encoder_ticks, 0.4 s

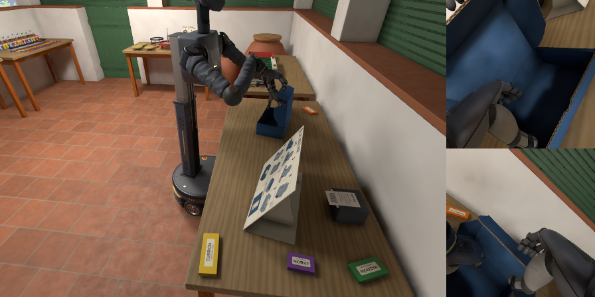R joints 68 29 -71 125 27 -92 69, 509 -23 272, 27 6 -96, 94 21 27, 50, tips 15 14 124, 21 79 125, 4 80 125, -12 80 121, -27 81 109. L joints 39 34 -58 112 32 -71 32, 499 68 93, 0 1 -100, -86 51 0, 83, tips 15 2 125, 21 -95 126, 4 -97 126, -13 -95 122, -27 -94 108. Torso joints 748. Base. Camera 665 -1380 780, -28 77 -57, 94 34 0
2816,2376,1246,3472,2351,1002,2834,50,15,14,124,21,79,125,4,80,125,-12,80,121,-27,81,109,2489,2431,1393,3321,2409,1244,2411,83,15,2,125,21,-95,126,4,-97,126,-13,-95,122,-27,-94,108,748,0,0,2048

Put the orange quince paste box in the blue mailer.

2800,2478,1282,3529,2372,1065,2799,51,15,14,124,21,79,125,5,80,126,-12,79,122,-27,81,109,2456,2491,1439,3527,2324,1051,2598,85,15,4,125,21,-97,126,4,-97,125,-13,-97,122,-28,-97,106,749,0,0,2048
